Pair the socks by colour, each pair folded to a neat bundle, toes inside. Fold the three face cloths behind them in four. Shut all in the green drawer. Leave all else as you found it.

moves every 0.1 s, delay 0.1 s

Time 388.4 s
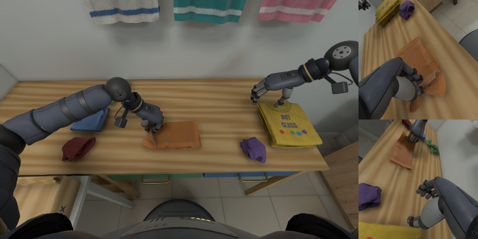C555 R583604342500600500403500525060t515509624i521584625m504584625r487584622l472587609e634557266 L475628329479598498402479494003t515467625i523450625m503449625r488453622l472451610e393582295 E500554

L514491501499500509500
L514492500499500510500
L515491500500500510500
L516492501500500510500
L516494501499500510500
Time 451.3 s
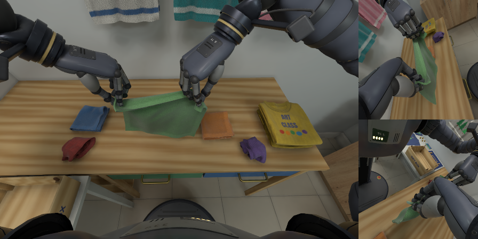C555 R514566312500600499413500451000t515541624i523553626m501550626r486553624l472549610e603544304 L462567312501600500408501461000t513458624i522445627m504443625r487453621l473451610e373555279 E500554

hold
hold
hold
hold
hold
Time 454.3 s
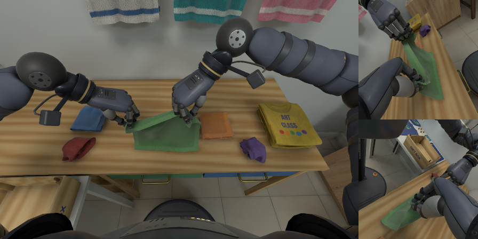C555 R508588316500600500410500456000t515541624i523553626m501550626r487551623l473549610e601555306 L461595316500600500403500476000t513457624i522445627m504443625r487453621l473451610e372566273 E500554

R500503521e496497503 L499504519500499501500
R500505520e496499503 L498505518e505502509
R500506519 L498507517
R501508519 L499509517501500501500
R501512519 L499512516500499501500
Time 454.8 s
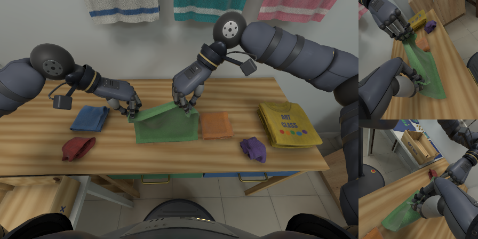C555 R508590326500600500410500456000t515541624i523553626m501550626r487551623l473549610e598555308 L461597326500600500403500475000t513457624i522445627m504443625r487453621l473451610e374568278 E500554

R501514520 L499513516
R500515521 L498515516500499501500
R500516521 L498515516
R501516520 L499515516500499501500
R501516520502501500500 L499516517
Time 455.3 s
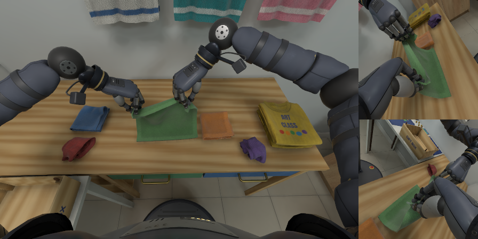C555 R508597337500600499410500456000t515541624i523553626m501550626r487551623l473549610e594559310 L461603334500600500404500472000t513457624i522445627m504443625r487453621l473451610e378571282 E500554

R501516520503501500500 L499516517500499500500
R501517520504501499500e496503501 L498517517
R501518521506501499500e495502502 L498518516
R501518521507501500500 L498518516500499501500
R501518520507502500500 L498518516
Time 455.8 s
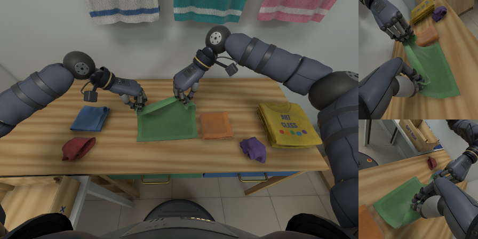C555 R508605347500600505410503456000t515541624i523553626m501550626r487551623l473549610e590562311 L461611343500600500404500471000t513457624i522445627m504443625r487453621l473451610e381575285 E500554

R501518518507502500500 L499517515
R501518517506501500500 L498517514500499501500
R501517517505501499500 L498516513
R502517517505501499500 L498516513501499501500
R502517517504501500500 L498516513
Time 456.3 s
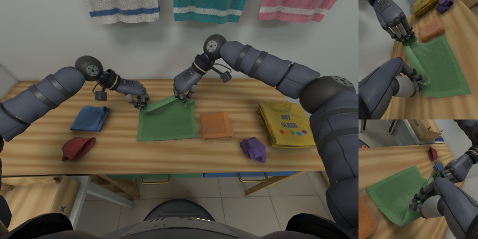C555 R508614356500599515410507457000t515541624i523553626m501550626r487551623l472549610e587566312 L461618351500600500405500468000t513457624i522445627m504443625r487453621l473451610e385578288 E500554

R502517517504501500500 L498516512500499501500
R501516515 L498515511
R501514513503502499500 L498513510500499501500
R502511510503502500500 L498510507
R502507507 L498507504
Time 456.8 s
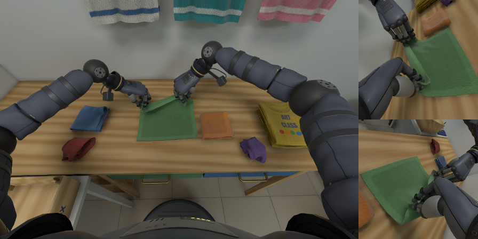C555 R508621364500598519410508457000t515541624i523553626m501550626r487551623l472549610e583569313 L461625357500600500406500466000t513457624i522445627m504443625r487453621l473451610e388581290 E500554

R502504504 L498505502
R502502503501501499500
hold
R502501501
hold
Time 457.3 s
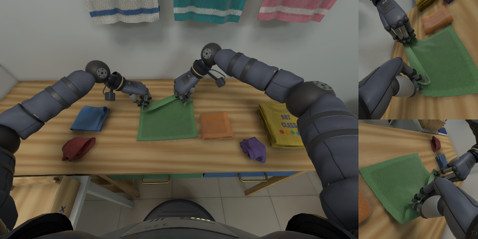C555 R508623365500598520410509457000t515541624i523553626m501550626r487551623l472549610e583569313 L461626358500600500406500466000t513457624i522445627m504443625r487453621l473451610e389581291 E500554

hold
hold
R502501497e507498497 L498503496
R502501491502501500500e511497497 L498503493501501501500
R502501484503501500500 L498504489503501502500
R503501480504501499500 L499504486504502502500
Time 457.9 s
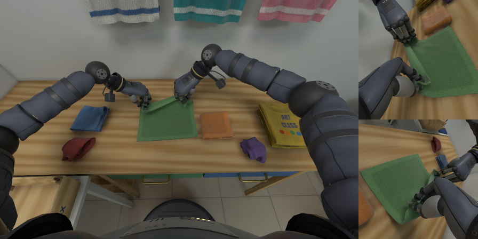C555 R508623362500598522410509457000t515541624i523553626m501550626r487551623l472549610e586569311 L461626357500600502406501466000t513457624i522445627m504443625r487453621l473451610e387581289 E500554

R502502477504501499500 L500505485504502501500
R502502477503501500500 L499505485504502501500
R502503479503501500500 L499506486505503501500e490497489
R502504480503501500500 L500506487504503501500
R502506480503501500500 L500507488504502501500
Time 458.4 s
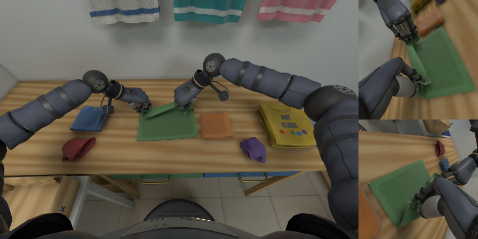C555 R508623351500596528410512458000t515541624i523554626m501550626r487550622l472549610e595569308 L461628350499599510405502469000t513457624i522445627m504443625r487453621l473451610e382580283 E500554

R502508481 L500509487504502501500
R502509482502500500500e512501493 L499510488504502501500
R502510483503501500500e510501494 L499510489503502501500
R501513484503501500500e510504493 L500512490503502501500
R501517485503501500500e507506494 L500514490503502501500
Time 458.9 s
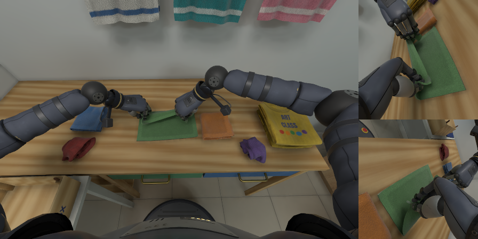C555 R509627342500595532410514459000t515541624i523554626m501550626r487549622l472549610e600570305 L461631345499599517404504472000t513457624i522445627m504443625r487453621l473451610e380581279 E500554

R501517488503500500500 L500513492
R501515491502500500500 L500511494502502501500
R501509495 L500507497
L499503498
L499501499500500500500
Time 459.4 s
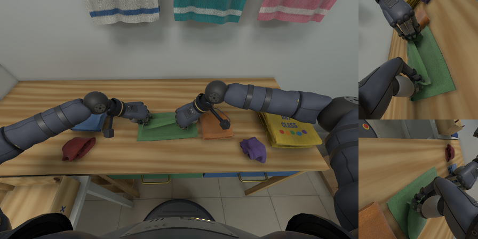C555 R509634338500594535410515459000t515541624i523554626m501550626r487549622l472549610e601573303 L462636342499598520403504474000t513457624i522445627m504443625r487453621l473451610e379583277 E500554

hold
hold
hold
R500500499500499499500
R500500498500496499500 L500500499500499500500
R500500497500492497500 L500500497500498500500
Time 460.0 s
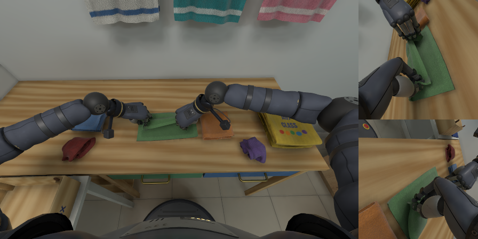C555 R509634337500594535411516458000t515541624i523554626m501550626r487549622l472549610e601573303 L462636342499598520404504474000t513457624i522446627m504443625r487453621l473451610e378583276 E500554

R501501496500489496500 L500500495500498499500
R500501495500487495500t504530486 L499500494500498499500
R500501494500486495500 L499501494500497499500
R500501494500485495500 L500501494500497499500
R500501494500485494500 L501500494500497499500
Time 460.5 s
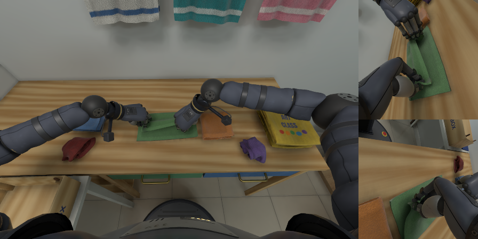C555 R509635335500594535424522439000t515541624i523554627m502550626r487547621l472549610e597572306 L461636339500598520405506469000t513457624i522446627m504443625r487453621l473451610e377582274 E500554

R500501494500486494500i497480491 L500500495
R500501495500488495500 L500500496500498500500
R500500496500491497500 L500500496
R500500498500494498500m503489495 L500500497500499500500
R500500499500497499500
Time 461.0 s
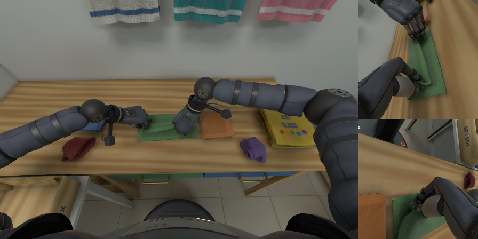C555 R509635332500594535441528424000t514542624i519555627m502549626r488545620l472549610e593571308 L461636337499598520406507466000t513457624i522446627m504443625r487453621l473451610e376582272 E500554

hold
hold
Rt504525488i501482492m503492495r500502500l500502500 Lt505475488i497520492m500506497r500498501l499498500
Rt502510495i502496498m502502498r500508501l498508501 Lt504491495i499505498m500499499r500492501l497491501
Rt500491499i499507498m502514499r499520503l499516500 Lt502510499i499492499m500492500r499480502l499484500
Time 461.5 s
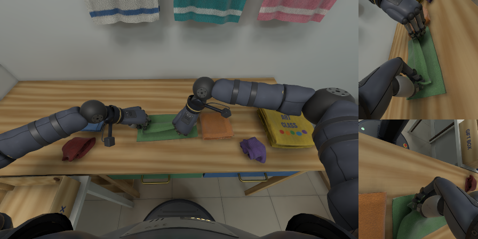C555 R509635332500594535442528423000t517542624i526555627m503551626r488548620l472552610e592571308 L461636337499598520406507466000t513458624i523447626m504443625r487450622l472448610e376582272 E500554

Rt498484500i496511499m501514499r500515501l500517500 Lt502515500i499486500m500490501r500486500l501483500
Rt499482501i498512499m501513499l501512499 Lt503517501i498484498m500491501r501492499
Rt499489501i499508500m500508500r500507499l501506499 Lt501510501i499490499m500496500r501495499l501494499
Rt500497500i499502500m500504500 Lt500503500i499497499
Rt500501500r500504500 Li500501500
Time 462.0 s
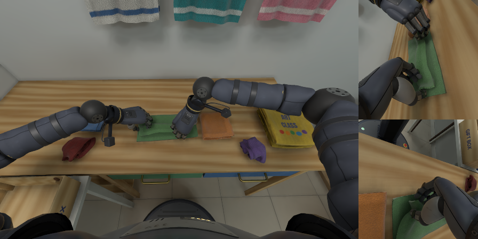C555 R509635332500594535442528423028t515525624i521568625m504568625r487567621l472569609e592571308 L461636337499598520406507466028t515475624i521431625m504432625r488433622l472431609e376582272 E500554

Ri500499500
hold
Lt500499500i500499500r500503500l500502500
Lt500495499i500501500m500501500r500505500l500505500
Lt501493499i500502500
hold
Lt500504501i500499500m500499500r500496500l500496500
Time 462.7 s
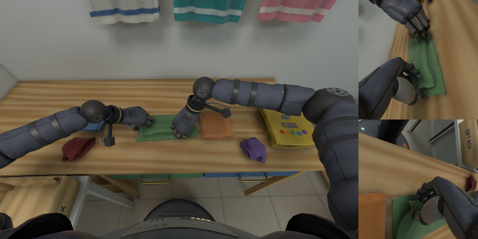C555 R509635332500594535442528423026t515526624i521567625m504568625r488568621l472570609e592571308 L461636337499598520406507466021t515469623i521434625m504433625r488437622l472435609e376582272 E500554

Lm500499500
hold
hold
hold
R500497499t500495500i500505500m500505500r500505500l500505500 L500497499t500504500i500496500m500496500r500495500l500495500
R500493497499501501500t500493500i500507500m500507500r500507500l500507500 L500493498t500507500i500493500m500493500r500493500l500493500
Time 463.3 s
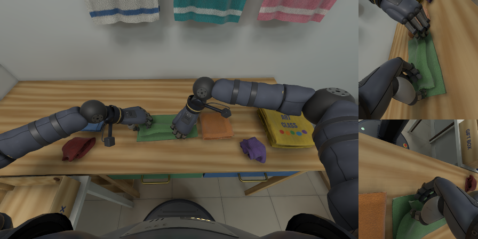C555 R509635332500594535442528423026t515526624i521567625m504568625r488568621l472570609e593571308 L461636336499598520406507466027t515474624i521432625m504432625r488432622l472430609e376582272 E500554

R501489496498502501500 L500488497499501500500l500494500
R501486496498503501500m500502500e505490500 L500484497498502500500
R501485497498504502500e506491499 L499484498498502500500
R502485498498505502500 L499486498498502500500
R503488500497506501500 L499488499498503500500
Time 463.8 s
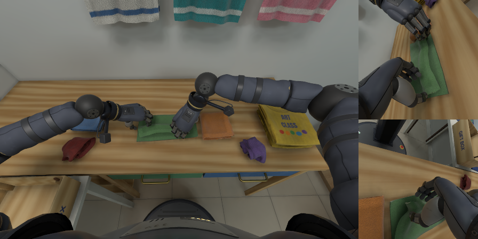C555 R509629330499595532438524426039t515520624i521574625m504574625r488575621l472576609e595567308 L461630335500598518405506468040t515481624i521426625m504425625r488426622l472424609e375579272 E500554

R504488501496508501500 L498489501498503500500
R506489503494510502500 L496490503497504499500
R509489505494512503500 L495490504496505499500
R510490507493514502500 L495491504496506499500
R511490507492515502500 L494491504496506499500
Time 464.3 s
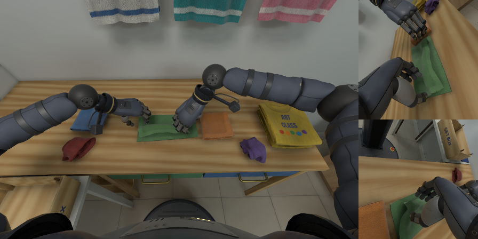C555 R513623331501597523424516436039t515520624i521574625m504574625r488575621l472576609e600566305 L459624336502599513403505475040t515481624i521426625m504425625r488426622l472424609e375577274 E500554

R512490508492516502500 L493492504496506499500
R513491508492516502500 L493492504496506499500
R512492507492515502500 L493493505496505500500
R512492507493515502500 L493493505496505499500
R510493507494513502500e508496495 L494495504496505499500
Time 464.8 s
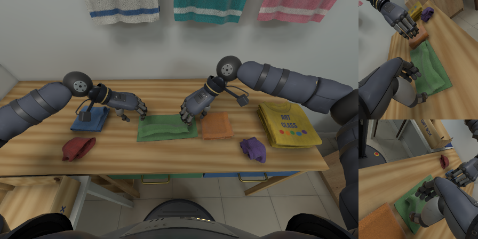C555 R519618335501600508409504459039t515520624i521574625m504574625r488575621l472576609e606566301 L456620338504600505401505485040t515481624i521426625m504425625r488426622l472424609e376576277 E500554

R508494506495511502500e508496495 L495495503497504499500
R506496504496507501500e505497497 L497496502498503500500
R504498502497505501500 L498498501
R502499501
L499500500
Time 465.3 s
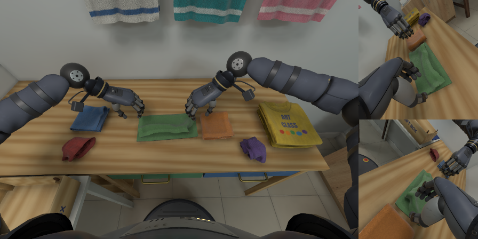C555 R522615337499600500404499473039t515520624i521574625m504574625r488575621l472576609e608564300 L454618339505600501401505490040t515481624i521426625m504425625r488426622l472424609e377576279 E500554

hold
hold
R496503499500502499500t500501500r500499500l500499500 L505503502502501500500t500504500i500496500m500496500r500496500l500496500
R492506498500504500500t500505500i500498500m500499500 L511505505504501501500t500509500i500491500m500491500r500491500l500491500
R488510496500506500500t500500501i501500500m500501500 L516508508506501501500e507502509
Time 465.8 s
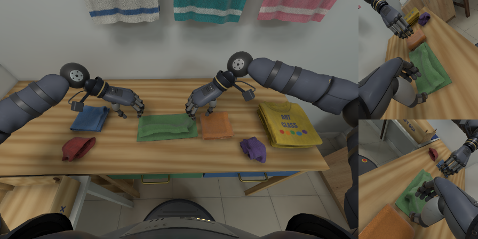C555 R521616337500600500403500475039t515520624i521574625m504574625r488574621l472576609e608565300 L455619340505600503401505491045t515483624i521423625m504423625r488423622l472421609e378577280 E500554

R486513495500508500500t500499500i500499500m500499500 L519509511508501502500
R484513495500509500500t500498500 L520510511509501502500
R484513496500509500500 L520510511509501502500
R483514496500509499500 L520511510509501502500
R484516495501509499500 L520512510508501502500
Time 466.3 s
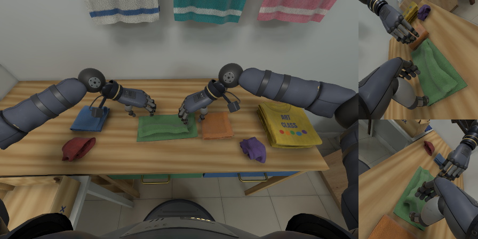C555 R514623334500600500400500490037t515520624i521573625m504573625r488574621l472576609e605568302 L465624346502599517400503494058t515489624i521417625m504417625r488417622l472415609e384580285 E500554

R488519496501507500500 L516517508507501501500
R492522497500504501500 L511521505505500501500
R496523499500502500500 L506522503
R498521500 L502520501501500500500
R499516500 L501517500
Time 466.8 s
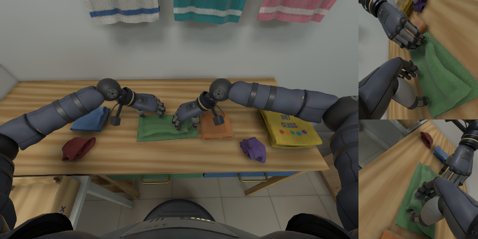C555 R509634333501600500400501499037t515520624i521573625m504573625r488574621l472576609e602573302 L471634350500597525400501494058t515489624i521417625m504417625r488417622l472415609e388585287 E500554

R500511499 L501512500
R500506499e500500500
hold
hold
R500499500
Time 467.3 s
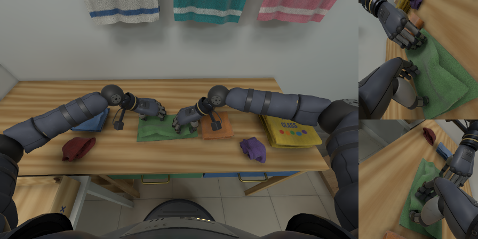C555 R508638333501600500400501499037t515520624i521573625m504573625r488574621l472576609e602574302 L472638350500597526400502495058t515489624i521417625m504417625r488417622l472415609e388587287 E500554

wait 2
Rt500505500i500495500m500496500r500496500l500494500
hold
Ri500495500m500496500r500496500l500494500
Rt500504500i500495500m500496500r500496500l500495500
Rt500504500i500495500m500496500r500496500l500495500
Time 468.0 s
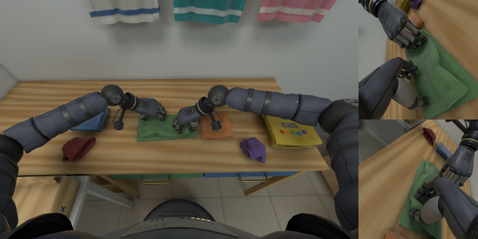C555 R509638333501600500400501499028t515525624i521567625m504569625r488569621l472569609e602574302 L472638350500597526400502495058t515489624i521417625m504417625r488417622l472415609e388587286 E500554

Rt500504500i500495500m500496500r500496500l500495500
Rt500504500i500495500m500496500r500496500l500495500
Rt500504500i500495500m500496500r500496500l501495500
Rt500504500i500495500m500496500r500496500l501495500
Rt500504500i500495500m500495500r500496500l500495500
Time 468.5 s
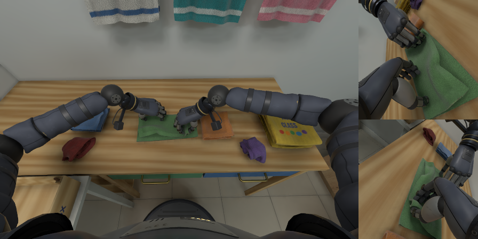C555 R509638333501600500400501499014t515531624i521559626m504562625r488563621l472561609e602574302 L472638350500597526400502495058t515489624i521417625m504417625r488417622l472415609e388587286 E500554

Rt500504500i500494500m500495500r500496500l500495500
Rt500504500i500494500m500495500r500496500l500495500
Rt500505500i500493499m500495500r500496500l500495500
Rt500506500i500492498m500495500r500496500l500495500
Rt500507500i500492498m500495500r500496500l500495500
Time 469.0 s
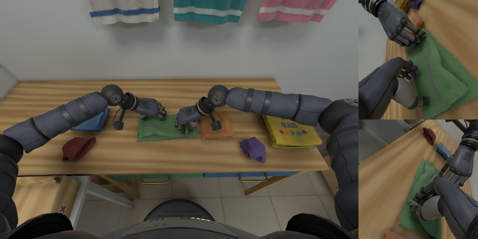C555 R509638333501600500400501499005t514534625i521554626m504555626r488557621l472553609e602574302 L472638350500597526400502495058t515489624i521417625m504417625r488417622l472415609e388587286 E500554

Rt501503499m500494499r500496500
Ri499497499m500493499r500496500
Rt501512497i499494498m500496498r500493500
Rt502525493i499489496m501495497
Rt504535486i498484493m501493495
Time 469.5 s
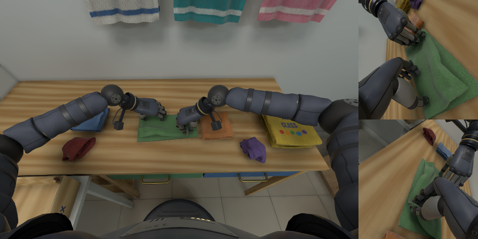C555 R509638333501600500400501499003t514533626i521551626m503552627r487549622l472549609e602574302 L472638350500597526400502495058t515489624i521417625m504417625r488417622l472415609e388587286 E500554

Rt505537483i497481491m501490494
Rt504537483m501489494
Ri494481492
hold
hold
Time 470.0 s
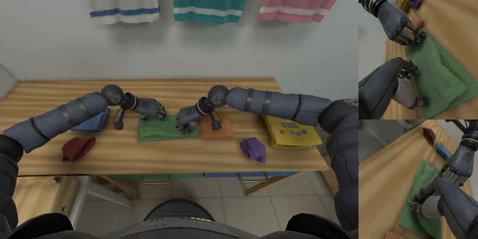C555 R509638333501600500400501499001t515537626i522552626m505554626r488547621l472549609e602574302 L472638350500597526400502495058t515489624i521417625m504417625r488417622l472415609e388587286 E500554

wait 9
R500498500 L500501497
R501496499 L500501493
R502493498500499501500 L500500489
R502492497500498501500 L499500486
R502493497500498500500 L499500485
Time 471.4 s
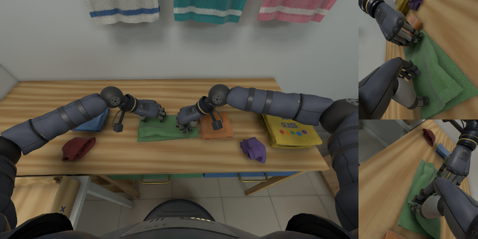C555 R509636332500600500400500498001t515537626i522552626m505554626r488547621l472549609e603573301 L472638346500597526400502495058t515489624i521417625m504417625r488417622l472415609e386587284 E500554

R502495497499498500500 L499500485
R502498498 L500500484
R502500498500499500500 L499501484
R502500497500498500500 L499500484
R501500497500498500500 L499500483500500501500
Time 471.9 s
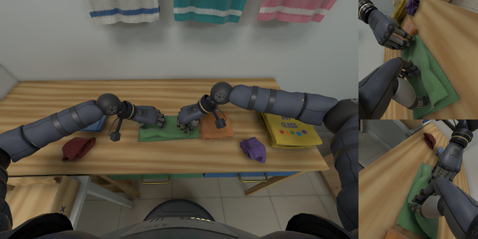C555 R510634331500600500400500495001t515537626i522552626m505554626r488547621l472549609e604573301 L471638338500597526400502495058t515489624i521417625m504417625r488417622l472415609e383586280 E500554

R501500497 L499500484
R501500497500499500500 L499500486
L499500489
R501499499500499500500i497480491 L499500492
hold
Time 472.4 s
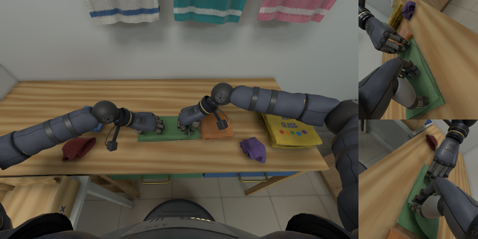C555 R510634330500600500400500493001t515537626i522552626m505554626r488547621l472549609e605573301 L470638331499597526400501495058t515489624i521417625m504417625r488417622l472415609e380586276 E500554

hold
hold
R501500500t503531486i498484493m500492495r500503501l499503501 L500498499t500494500i500505500m500505500r500505500l500506500
R502500500t502511495i499500499m499505499r499511501l498512502 L500496498
R503499500t500488499i498519500m499516500r499529502l499523501 L500494498499500500500t500494500i500505500m500505500r500505500l500506500
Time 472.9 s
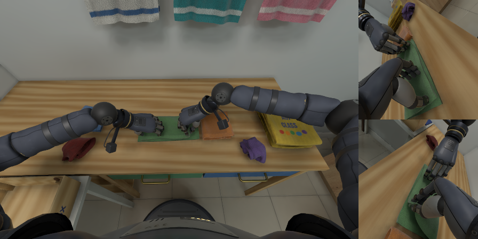C555 R511634330500600500400500493002t516537625i525553626m504556626r487551622l471553610e605573300 L470638330500597526400501495050t515485624i521420625m504420625r488420622l472420609e380585276 E500554

R505498500t499478500i497524500m500520500r499529501l501524500 L499493498497500499500t500496500i500505500m500505500r500505500l500504500
R505498500500500499500t500475500i498520499m500516499r501518499l502515499 L499492498496500499500t500498500i500501500m500501500r500505500l500504500
R505498500t500487500i499511499m500509499r501506498l502508499 L498491499496500500500t501489498i500506499m500503499r500502500l500501500
R504497500t500497499i499503499l501505499 L496489503495500499500t500498500i500502500m500501500
R504495500t500501500 L492488508492500497500t500491499i500506500m500504500
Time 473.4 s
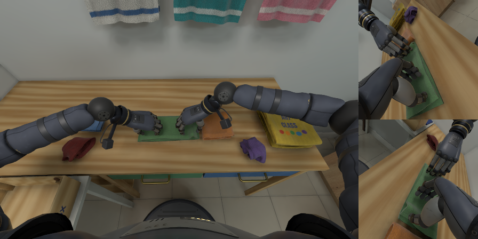C555 R513633330500600500400500493047t515515624i521578625m504577625r487578622l473578610e606572299 L469633329501598519400502495036t516476624i521427625m504425625r488425622l472424609e379583277 E500554

R504494500 L487487512490500496500t499504501i500499501m500501501
R504494500 L485487515489500495500
R503495500 L486489514490500495500
R502497500 L490492510492501496500e501495506
R501498500 L495495505
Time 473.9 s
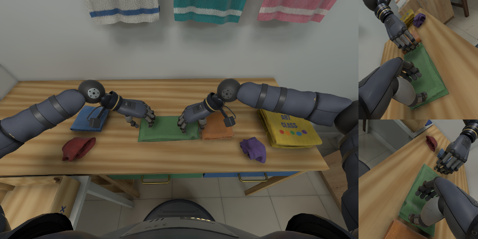C555 R515630330500600500400500493046t515516624i521577625m504577625r487578622l473580609e608570299 L463627335509600502401509494039t515480624i521426626m504426626r488425622l472423609e380580280 E500554

L498498502499500500500
hold
hold
R503490500t500496500i500504500m500504500r500504500l500504500
R508480501501502500500t500493500i500507500m500507500r500507500e509487496
